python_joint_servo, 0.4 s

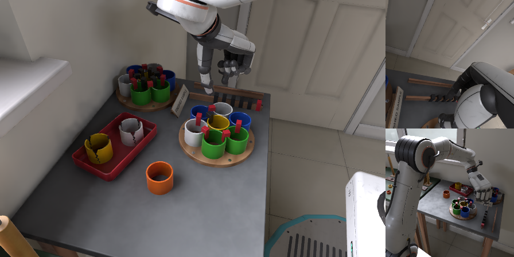R joints -2 21 90 -71 108 86, 582 -129 101, -3 -5 -100, -38 -92 6, 23, tips 21 35 177, 22 98 178, 9 62 105, -14 57 94, -30 55 85. Torso joints 309. Base. Camera 432 476 493, 25 -70 -67, -93 -37 5
arm.servo_j([-0.026, 0.369, 1.568, -1.233, 1.883, 1.509])
arm.gripper.move(0.023)
arm.move_thumb(0.021, 0.035, 0.177)
arm.move_index(0.022, 0.098, 0.178)
arm.move_middle(0.009, 0.062, 0.105)
arm.move_ring(-0.014, 0.057, 0.094)
arm.move_little(-0.030, 0.055, 0.085)
torso.move(0.309)
base.move(0.000, 0.000, 0.000)

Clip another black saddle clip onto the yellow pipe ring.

arm.servo_j([0.029, 0.285, 1.753, -1.186, 1.499, 1.488])
arm.move_index(0.021, 0.097, 0.178)
arm.move_middle(0.009, 0.063, 0.105)
arm.move_ring(-0.014, 0.056, 0.093)
